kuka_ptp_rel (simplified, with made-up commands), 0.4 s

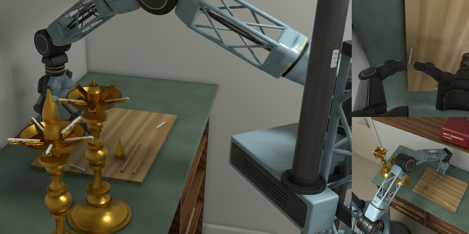R joints -49 59 -20 67 21 57 158, 726 527 61, 0 0 -100, -66 -75 0, 16, tips 0 -21 158, 30 125 157, 0 18 160, -30 125 157. Torso joints 546. Base. Camera -689 796 756, 81 -39 -43, -42 -91 3

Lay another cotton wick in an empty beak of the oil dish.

PTP_REL {A1 0.21, A2 2.14, A3 0.47, A4 0.04, A5 0.53, A6 -2.20, A7 -0.30}
